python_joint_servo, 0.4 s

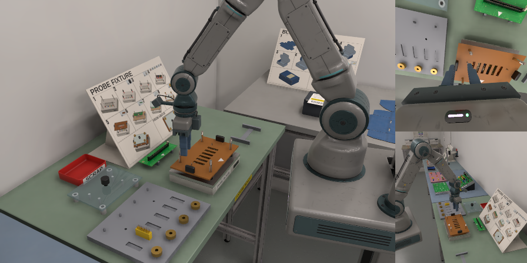R joints 8 27 11 120 -9 33 7, 489 9 138, 0 0 -100, 4 -100 0, 30. Torso joints 610. Base. Camera 204 920 725, 23 -84 -48, -97 -26 0
arm.servo_j([0.144, 0.475, 0.194, 2.094, -0.158, 0.582, 0.124])
arm.gripper.move(0.030)
torso.move(0.610)
base.move(0.000, 0.000, 0.000)

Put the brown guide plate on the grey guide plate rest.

arm.servo_j([0.039, 0.499, 0.117, 2.169, -0.108, 0.477, 0.391])
